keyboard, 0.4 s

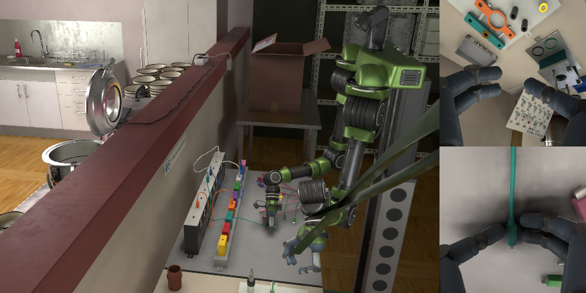R 248 1097 1613, 1 100 2, 9 -2 100, 18, tips 0 -18 128, 12 17 130, -12 17 131. L 230 804 969, -39 91 -14, 52 9 -85, 25, tips 0 22 129, 12 -20 131, -12 -20 131. Base. Camera 1097, 0 39 92, 100 -1 0

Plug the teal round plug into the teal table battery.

R> x8 thumb 0 5 0 index 0 -5 0 middle 0 -5 -1 L> x1
